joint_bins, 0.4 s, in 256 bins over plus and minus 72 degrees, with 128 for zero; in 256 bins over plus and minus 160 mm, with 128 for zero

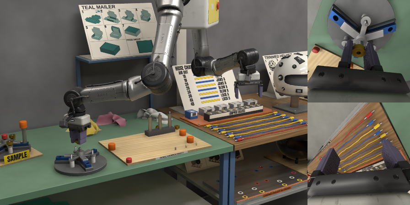R joints -3 -2 -139 106 3 -110 35, -253 0 222, -4 -4 -100, 96 26 -5, 94. L joints -5 33 3 83 34 -81 71, 357 495 120, 0 0 -100, 98 -22 0, 27. Torso joints 604. Base. Camera -420 1914 672, 30 -92 -25, -95 -30 -2

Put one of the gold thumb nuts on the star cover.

128 128 128 128 128 128 128 255 137 127 126 107 129 137 118 0 128 128 128 128
